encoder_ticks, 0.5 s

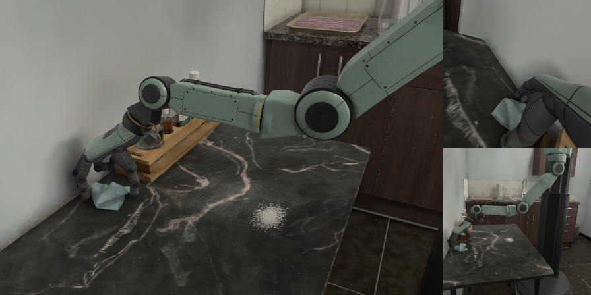R joints 47 37 57 17 -59 -26, 630 -482 27, 3 -1 -100, 91 -41 3, 89, tips 19 2 149, 31 110 150, 8 110 150, -13 48 80. Torso joints 614. Base. Camera 744 317 548, -40 -79 -47, -89 45 0
2579,2466,2701,2237,1378,1747,89,19,2,149,31,110,150,8,110,150,-13,48,80,614,0,0,2048

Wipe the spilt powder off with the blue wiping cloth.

2578,2468,2676,2241,1402,1739,66,19,7,149,31,103,150,8,101,150,-13,49,80,614,0,0,2048
